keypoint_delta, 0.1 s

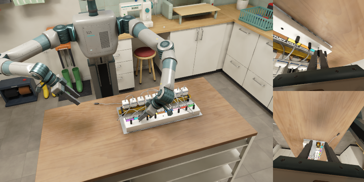R -382 730 872, 49 86 14, -26 0 97, 53. L -18 860 836, -52 82 23, -41 0 -91, 11. Base. Camera 949, -3 62 79, 100 5 0

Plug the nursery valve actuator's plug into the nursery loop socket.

R500500499 L499504496504499513495498494 B500500500
